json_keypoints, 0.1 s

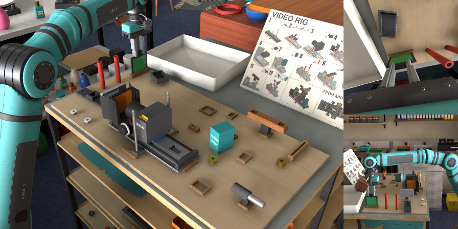R 878 58 110, 0 0 -100, -95 30 0, 27. Base. Camera -151 -637 665, 73 39 -57, 47 -88 -1
{"arm": {"points": [878.6, 57.7, 230.1, 900.5, 50.8, 110.0, 855.9, 64.8, 110.1]}, "base": [0.0, 0.0, 0.000]}

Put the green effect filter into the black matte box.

{"arm": {"points": [878.9, 57.2, 235.4, 895.9, 51.9, 115.3, 860.9, 62.9, 115.5]}}
